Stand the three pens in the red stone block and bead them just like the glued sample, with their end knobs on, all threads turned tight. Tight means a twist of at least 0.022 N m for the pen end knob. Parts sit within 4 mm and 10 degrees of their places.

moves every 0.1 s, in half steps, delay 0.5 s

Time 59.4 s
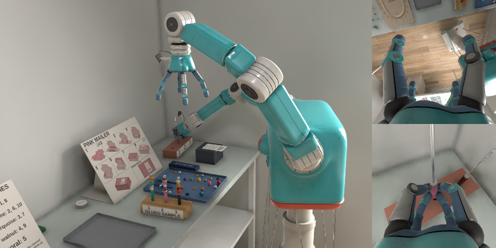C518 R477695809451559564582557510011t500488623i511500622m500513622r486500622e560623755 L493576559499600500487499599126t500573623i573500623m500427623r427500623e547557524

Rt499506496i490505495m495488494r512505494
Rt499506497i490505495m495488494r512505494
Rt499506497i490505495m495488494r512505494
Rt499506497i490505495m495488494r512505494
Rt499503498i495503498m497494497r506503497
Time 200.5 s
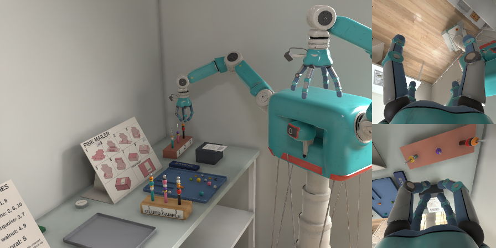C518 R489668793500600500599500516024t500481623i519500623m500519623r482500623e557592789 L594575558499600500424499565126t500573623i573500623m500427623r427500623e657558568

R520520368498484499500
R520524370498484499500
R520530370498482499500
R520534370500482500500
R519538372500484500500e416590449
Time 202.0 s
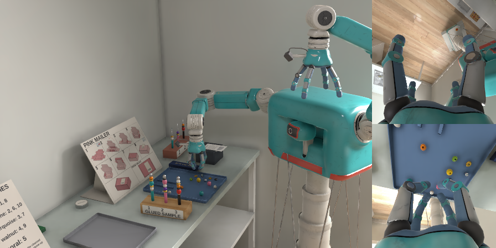C518 R503693687500600500582500558024t500481623i519500623m500519623r482500623e519634761 L594576558499600500424499565126t500573623i573500623m500427623r427500623e657558568

R501500496500498500500
R502498501
hold
hold
hold
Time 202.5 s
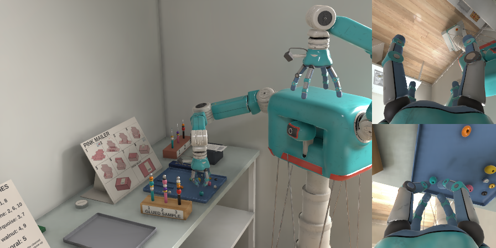C518 R506703668500600500580500560024t500481623i519500623m500519623r482500623e514645741 L594576558499600500424499565126t500573623i573500623m500427623r427500623e657558568

hold
R499510502
R499524502
R502538501
R502542501
R501534503
R502520501t500504500i496500500m500496500r503500500
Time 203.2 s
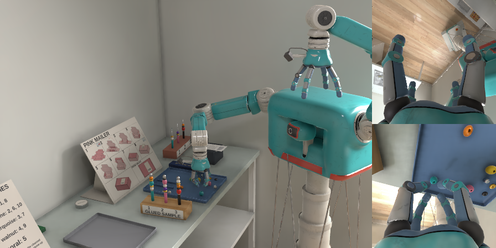C518 R506703668500600500580500560024t500481623i519500623m500519623r482500623e514645740 L594576558499600500424499565126t500573623i573500623m500427623r427500623e657558568

R502508501t500505500i495500500r504500500
Rt500505500i495500500m500496500r504500500
Rt500505500i495500500m500495500r504500500
Rt500501500i499500500m500499500r501500500
Rt500505498i493500497m500493497r506500497
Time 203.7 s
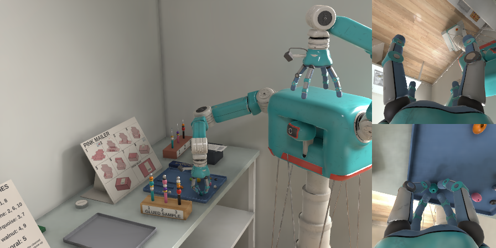C518 R506712669500600500580500560024t500481623i519500623m500519623r482500623e515650740 L594576558499600500424499565126t500573623i573500623m500427623r427500623e657558568

Rt500508495i488500493m500488493r512500493
Rt500511493i485500491m500485491r515500491
Rt500510494m500486492r514500493
hold
Rm500487493r513500494
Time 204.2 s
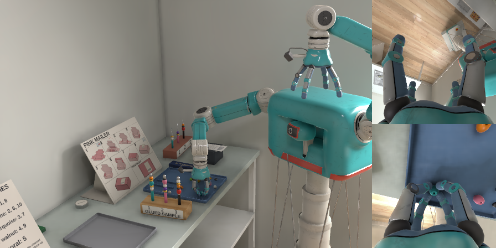C518 R506714668500600500580500560017t500486624i515500624m500516624r485500624e515651740 L594576558499600500424499565126t500573623i573500623m500427623r427500623e657558568

Ri487500493r513500493
hold
R500494500
R500480500
R499462502
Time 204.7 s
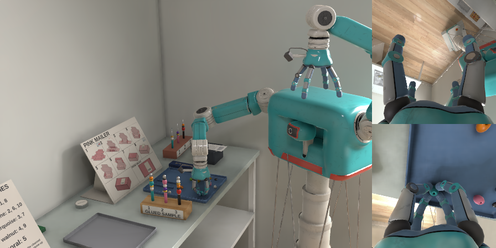C518 R506714669500600500580500560014t500487623i513500622m500514622r486500622e515651740 L594576558499600500424499565126t500573623i573500623m500427623r427500623e657558568

R499438508500502500500
R496420520
R485414552500506500500
R475418582500510500500
R471426602500514500500
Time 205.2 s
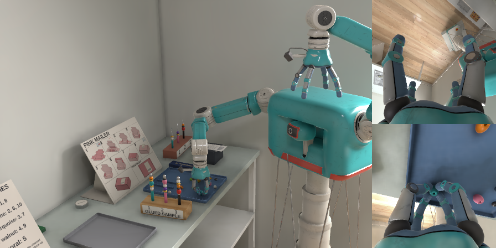C518 R506712668500600500580500560014t500487623i513500622m500514622r486500622e515650740 L594576558499600500424499565126t500573623i573500623m500427623r427500623e657558568

R468430610500516500500
R467434613500516500500
R466440615501518498500
R465448619501520498500
R463454620500520500500
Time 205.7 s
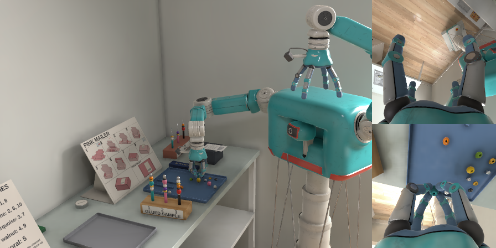C518 R503693679500600500582500557014t500487623i513500622m500514622r486500622e515638750 L594576558499600500424499565126t500573623i573500623m500427623r427500623e657558568

R462460622500520500500
R463468625502520501500
R463476625502522501500
R463482627500522500500
R462488629500522500500
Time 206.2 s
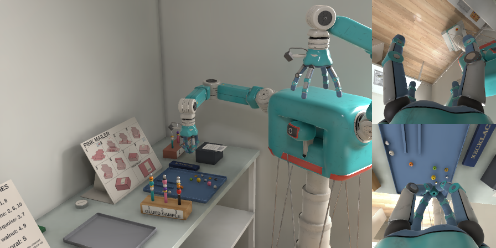C518 R494677710500600500591500542014t500487623i513500622m500514622r486500622e527621774 L594576558499600500424499565126t500573623i573500623m500427623r427500623e657558568

R462494629502520501500
R462496629502518501500
R463498627502518501500
R464498621502514501500
R469498608500508500500
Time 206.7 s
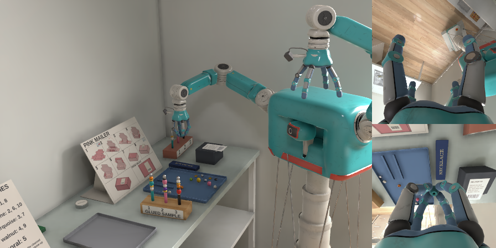C518 R484669743500600500597500524014t500487623i513500622m500514622r486500622e542605785 L594576558499600500424499565126t500573623i573500623m500427623r427500623e657558568

R476498579500506500500
R486498548
R494498523
hold
hold
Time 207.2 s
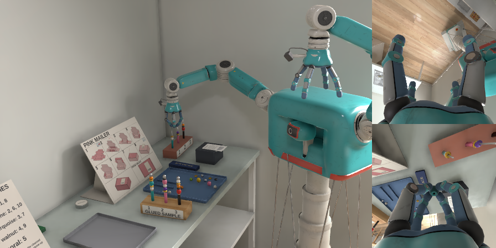C518 R474668778500600500600500507014t500487623i513500622m500514622r486500622e545603787 L594576558499600500424499565126t500573623i573500623m500427623r427500623e657558568

hold
hold
hold
hold
R501510503
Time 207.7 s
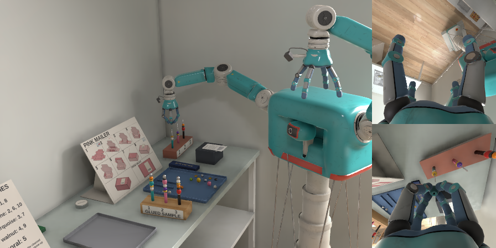C518 R470669790500600500600500505014t500487623i513500622m500514622r486500622e542607786 L594575558499600500424499565126t500573623i573500623m500427623r427500623e657558568

R501520504
R501524504
R501520504
R501516503
R502512501
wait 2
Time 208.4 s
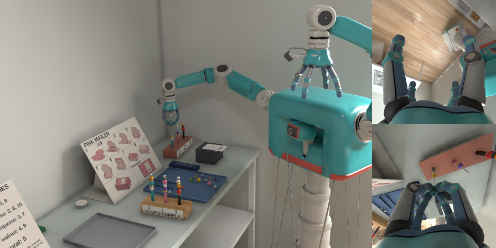C518 R470672790500600500600500505014t500487623i513500622m500514622r486500622e542608786 L594576558499600500424499565126t500573623i573500623m500427623r427500623e657558568

hold
R500506500
R500518500
R498532499
R499540497
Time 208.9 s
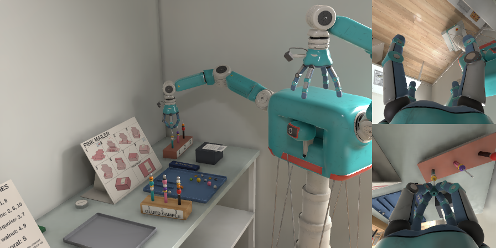C518 R470675791500600500600500505014t500487623i513500622m500514622r486500622e541609786 L594576558499600500424499565126t500573623i573500623m500427623r427500623e657558568

R501536498
R501524498
R500510500
hold
hold
hold
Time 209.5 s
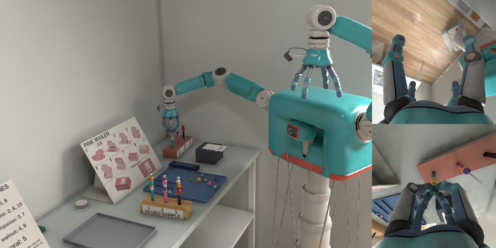C518 R470682790500600500600500505014t500487623i513500622m500514622r486500622e540612786 L594576558499600500424499565126t500573623i573500623m500427623r427500623e657558568

Rt500505498i493500497m500493497r507500497
Rt500499500i499500500m500499500r501500500
Rt500498500i501500500m500501500r499500500
Rt500497500i503500500m500503500r497500500
Rt500497499i503500499m500504499r496500499
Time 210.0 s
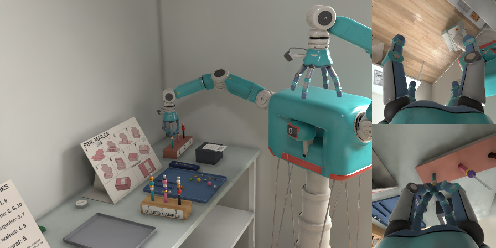C518 R470686790500600500600500505014t500487623i513500622m500514622r486500622e540613786 L594576558499600500424499565126t500573623i573500623m500427623r427500623e657558568

Rt500498500
Rt500498500i503500500m500501500r498500500
Rt500498501m500501501r499500501
R500494500t500498500r499500501
R500486500
R502466501
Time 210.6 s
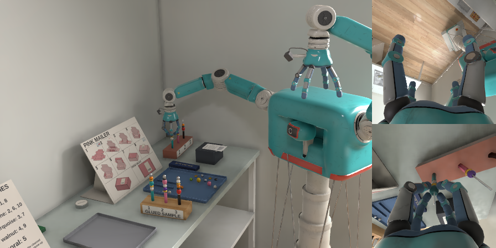C518 R470685790500600500600500505021t500483623i517500623m500518622r483500622e540613786 L594576558499600500424499565126t500573623i573500623m500427623r427500623e657558568

R502436501
R501422492t500508500i493500500m500492500r508500500
R501432477t500502499i498500499m500497499r503500499
R500456448500496500500t500505498i492500497m500491497r508500497
R500478411500492500500t500504500i496500500m500495500r505500500
R503494383498490499500t500502501i498500501m500497501r503500501
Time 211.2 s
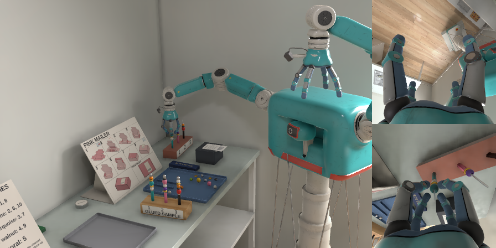C518 R470682790500600500600500505025t500481623i519500623m500519623r481500623e540612786 L594576558499600500424499565126t500573623i573500623m500427623r427500623e657558568

R503498368498490499500t500502502i499500502m500498502r502500502
R503500362500488500500t500503501i497500501m500498501r503500501e469524479
R501502361500488500500t500503498i496500498m500495497r505500497e461528470
R501508361500486500500t500503500i497500500m500498500r502500500
R503516364500486500500
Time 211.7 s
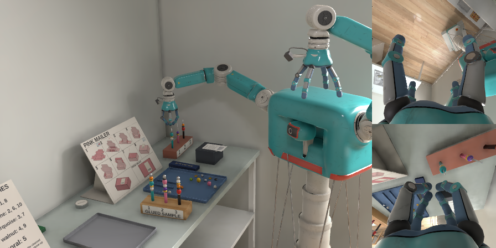C518 R470668779500600500600500508013t500486622i513500621m500512622r487500622e541607786 L594575558499600500424499565126t500573623i573500623m500427623r427500623e657558568

R502526366498486499500m500501501r499500501
R503534368498488499500
R504546373500488500500
R503556377499488502500
R501564380499490502500
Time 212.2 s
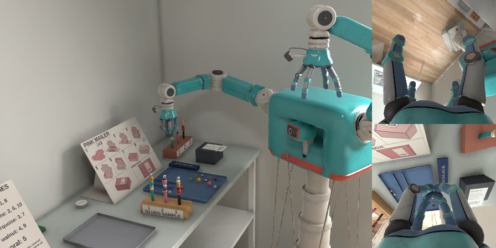C518 R470669742500600500598500519005t500490622i510500622m500509622r492500622e532614779 L594576558499600500424499565126t500573623i573500623m500427623r427500623e657558568

R502570385500492500500
R503576394500492500500
R503574402497494501500
R503562421497496501500
R502540448
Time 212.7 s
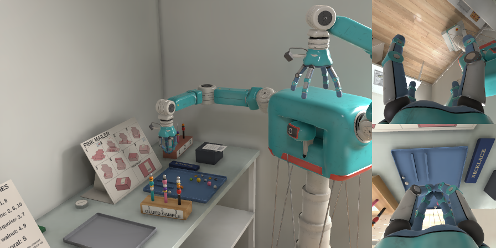C518 R470681707500600500595500530005t500491624i509500623m500509623r491500623e518628761 L594576558499600500424499565126t500573623i573500623m500427623r427500623e657558568

R501520473
R501506490
hold
hold
hold
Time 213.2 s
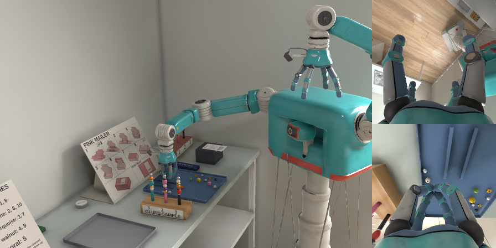C518 R470700679500600500593500536005t500491624i509500623m500509623r491500623e512641737 L593576558499600500424499565126t500573623i573500623m500427623r427500623e657558568

hold
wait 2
R501512503
R503526503
R503534503
R503532503
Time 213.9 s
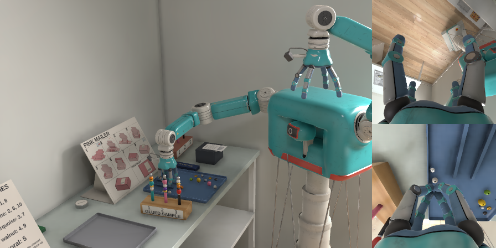C518 R470703675500600500593500536005t500491624i509500623m500509623r491500623e512643734 L594576558499600500424499565126t500573623i573500623m500427623r427500623e657558568

R505524504
R506512506
R510502509
R513498513
R515498513
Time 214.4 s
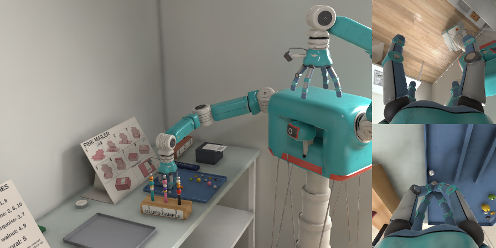C518 R470709675500600500593500536005t500491624i509500623m500509623r491500623e513645733 L594576558499600500424499565126t500573623i573500623m500427623r427500623e657558568

R513498513t500500499
hold
hold
hold
hold
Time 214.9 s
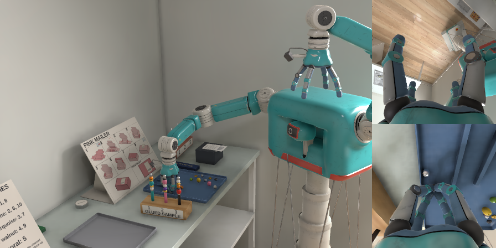C518 R472712677500600500593500536005t500491624i509500623m500509623r491500623e513647736 L594576558499600500424499565126t500573623i573500623m500427623r427500623e657558568

R502496501
Rt500495501i504500500m500504500r496500500
R502494501t500493501i507500500m500507500r493500500
R502492501t500493500i507500500r493500500
R500492500
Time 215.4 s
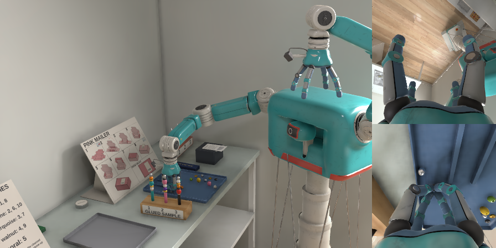C518 R473712679500600500593500536005t500491623i509500623m500509623r491500623e514647738 L594576558499600500424499565126t500573623i573500623m500427623r427500623e657558568

R500494500
hold
R502496501
hold
hold
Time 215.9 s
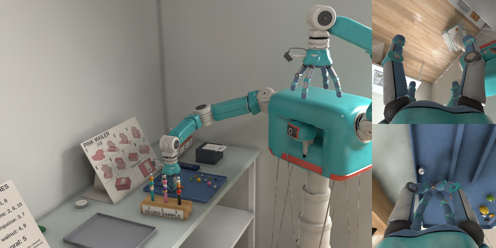C518 R474712679500600500593500536018t500484623i515500623m500515623r485500623e514646738 L594576558499600500424499565126t500573623i573500623m500427623r427500623e657558568

hold
R500502500500492500500
R500506500500488500500
R500512500500490500500
R502516501t500504500i496500500m500495500r504500500
R502510501i495500500m500494500r505500500
Rt500505500i495500500r505500500
Rt500505501i494500500m500494500r505500500
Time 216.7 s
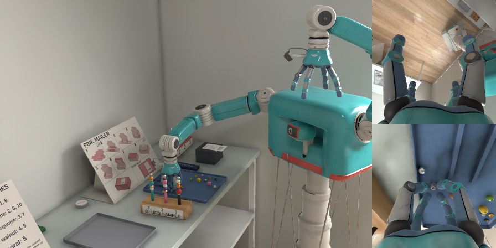C518 R473712678500600500592500538020t500483623i517500623m500516623r483500623e514646738 L594576558499600500424499565126t500573623i573500623m500427623r427500623e657558568

Rt500501500i498500499m500497499r502500499
Rt500504497i492500496m500491495r507500496
Rt500508494i487500492m500486491r513500492
Rt500511493i484500490m500484490r515500491
Ri485500491m500485491r514500492
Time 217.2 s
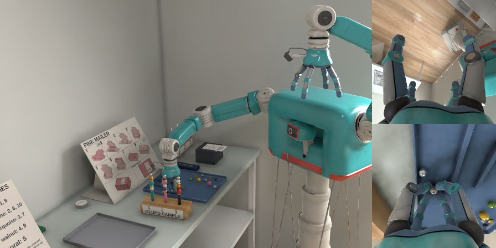C518 R473715678500600500591500542013t500486623i513500624m500513624r487500623e514648737 L594576558499600500424499565126t500573623i573500623m500427623r427500623e657558568

Rt500509495
Ri486500492
hold
hold
R501482503
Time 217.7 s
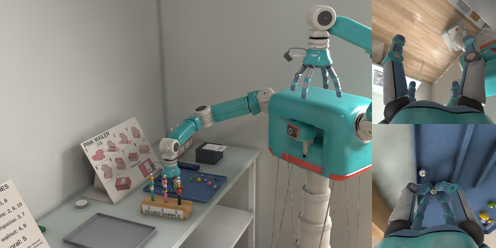C518 R473715678500600500591500542010t500487623i512500623m500511623r488500623e514648737 L594576558499600500424499565126t500573623i573500623m500427623r427500623e657558568

R501462503
R501434509
R501416521500502500500
R502412558500506500500
R504418592500506500500
R503424613500508500500
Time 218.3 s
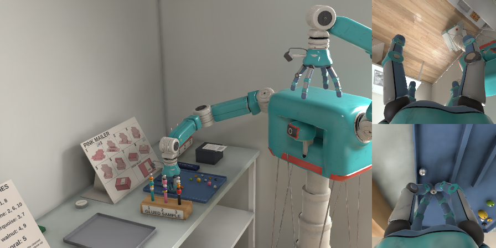C518 R473712679500600500591500542010t500488622i512500623m500511623r488500623e514647737 L594576558499600500424499565126t500573623i573500623m500427623r427500623e657558568

R504430617501510498500
R505434620501512498500
R506440624500512500500
R504446628500512500500
R504454630501512498500
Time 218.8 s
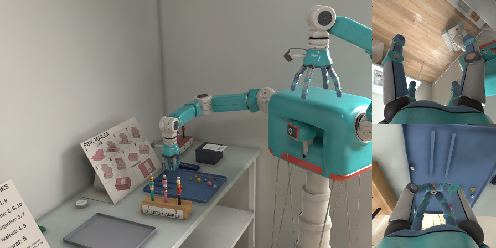C518 R474692693499600500592501539010t500488622i512500623m500511623r488500623e515636750 L594576558499600500424499565126t500573623i573500623m500427623r427500623e657558568

R504460630500514500500
R505466632500514500500
R504474634500514500500
R504482636501514498500
R503488638501514498500
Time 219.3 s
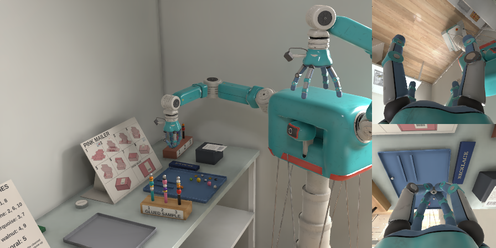C518 R475676726500600500596500528010t500488622i512500623m500511623r488500623e527621774 L594575558499600500424499565126t500573623i573500623m500427623r427500623e657558568

R504492636500514500500
R506496637501512503500
R506496637502510501500
R504498630500508500500
R502500614500506500500
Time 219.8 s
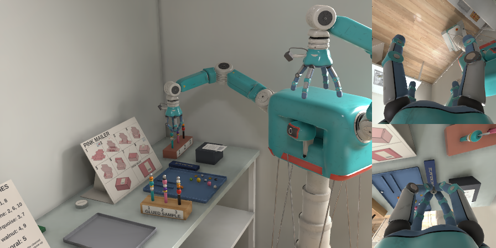C518 R476669763500600499599500516010t500488622i512500623m500511623r488500623e542605786 L594575558499600500424499565126t500573623i573500623m500427623r427500623e657558568

R503498585502504501500
R503496554
R503498524
hold
R500498500
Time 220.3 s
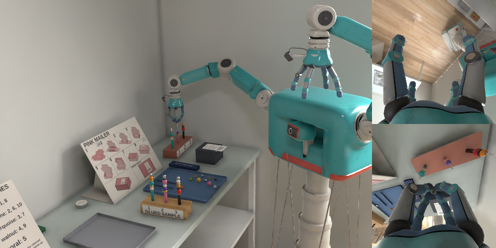C518 R477669798500600499600500506010t500488622i512500623m500511623r488500623e548600788 L594575558499600500424499565126t500573623i573500623m500427623r427500623e657558568

Rt500510495i486499492r513499493
hold
Ri486499492r513499493
Ri486499492r513499493
Ri486499492r513499493
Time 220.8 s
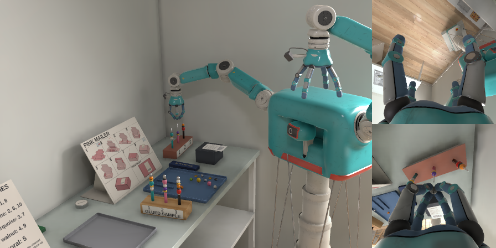C518 R478669808500600500600500505010t500488622i512500623m500511623r488500623e546603788 L594576558499600500424499565126t500573623i573500623m500427623r427500623e657558568

Ri486499492r513499493
Ri486499492r513499493
R500500500i486499492r513499493
R499512502i486499492r513499493
R501522503i486499492r513499493
R501524503i486498492m500486492r513498493
R502520501i486498492r513498493
R502516501i486498492r513498493
R502512501i486498492r513498493
R500506500i486498492r513498493
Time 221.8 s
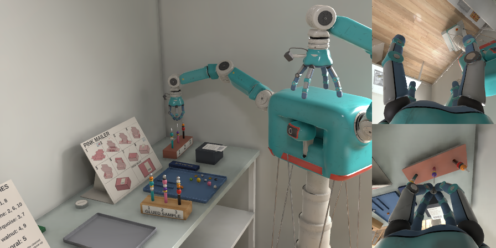C518 R478671808499600500600501505010t500488623i512500623m500511623r488500623e546603788 L594576558499600500424499565126t500573623i573500623m500427623r427500623e657558568

Ri486498492r513498493
Ri486498492r513498493
Ri486498492r513498493
R501500503i486498492r513498493
R501518503i486498492r513498493
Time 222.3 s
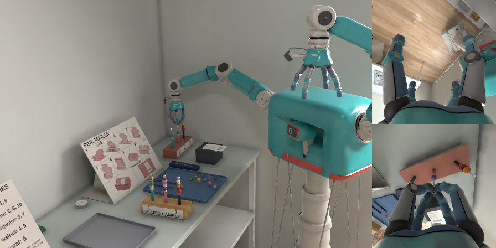C518 R478676808500600500600500505010t500488623i512500623m500511623r488500623e545605788 L594576558499600500424499565126t500573623i573500623m500427623r427500623e657558568

R500536500i486498492r513498493
R500544500i486498492r513498493
R501540503i486498492r513498493
R502524501i486498492r513498493
R502506501i486498492r513498493
Ri486498492r513498493
Ri486498492r513498493
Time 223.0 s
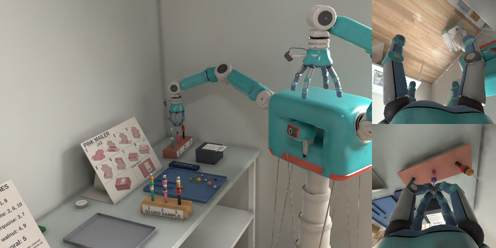C518 R478680808500600500600500505010t500488623i512500623m500511623r488500623e544607788 L594576558499600500424499565126t500573623i573500623m500427623r427500623e657558568

Rt500508496i489498494m500489494r510498495
Rt500503498i496499498m500496498r504499498
R500496500t500499500i501500500m500501500r499500500
Rt500498500i502500500m500502500r498500500
Rt500497500i503500500m500503500r497500500
Rt500497500i503500500m500503500r497500500
hold
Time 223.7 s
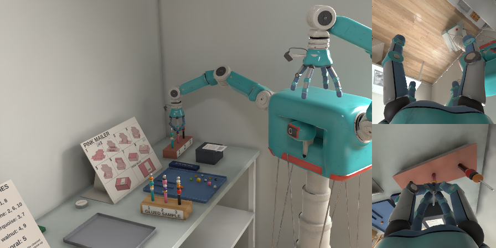C518 R478686809500600500600500505010t500488623i512500623m500511623r488500623e543609788 L594576558499600500424499565126t500573623i573500623m500427623r427500623e657558568

Ri502500500m500504500r498500500
Ri502500500r498500500
R500492500
R500482500m500501500
R502456501t500499500
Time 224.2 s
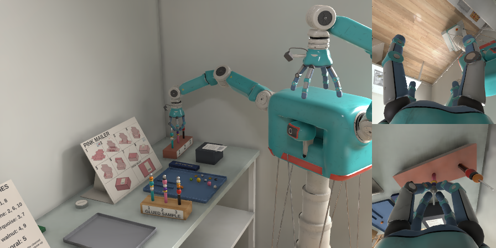C518 R477686809500600500600500505017t500484623i515500623m500514623r485500623e543609788 L594576558499600500424499565126t500573623i573500623m500427623r427500623e657558568

R503432499t500498500i501500500m500501500r499500500
R504424493
R507432479r499500500
R519458449
R529482419e535458503
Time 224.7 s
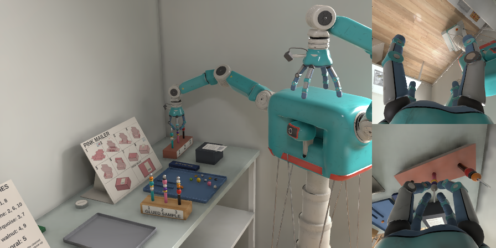C518 R477683808500600500600500505022t500483623i518500623m500518623r483500623e544609788 L594576558499600500424499565126t500573623i573500623m500427623r427500623e657558568

R539494395
R542498379498500499500
R546500374
R544502373
R543504375
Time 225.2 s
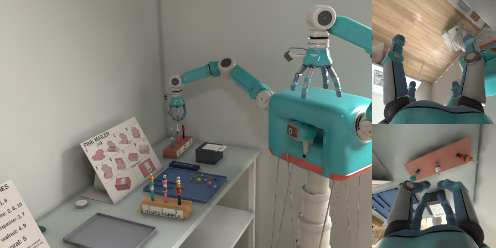C518 R480668801500600500600500505024t500481623i518500623m500519623r482500623e549599788 L594575558499600500424500565126t500573623i573500623m500427623r427500623e657558568

R545510376
R545518376
R543526377
R541536381
R541544383
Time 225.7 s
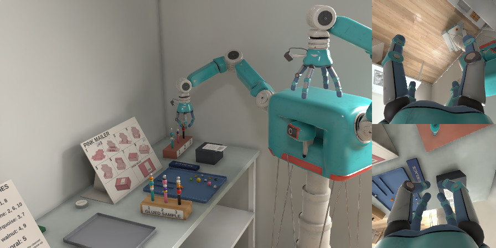C518 R491669768499600500600501505024t500481623i518500623m500519623r482500623e556590787 L594575558499600500424499565126t500573623i573500623m500427623r427500623e657558568

R539552387
R538558390500498500500e421610470
R539564393e423612452
R539566395e431614440 Le498504499
R536568404e444610433
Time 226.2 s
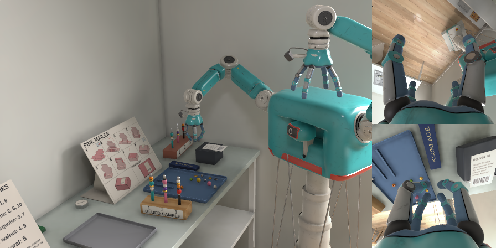C518 R502676734500600500600500505024t500481623i518500623m500519623r482500623e549597786 L594576558499600500424499565126t500573623i573500623m500427623r427500623e657558568

R529562417e459592434
R522548440e475564450
R514530463e486538466
R508512484
hold
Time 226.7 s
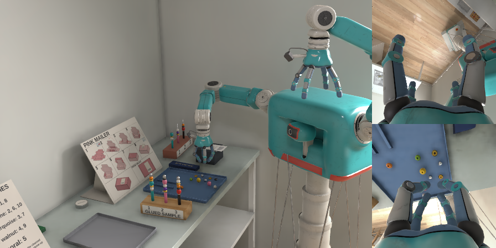C518 R512693705500600500600500506024t500481623i518500623m500519623r482500623e529627777 L594576558499600500424499565126t500573623i573500623m500427623r427500623e656558568

hold
hold
hold
hold
hold
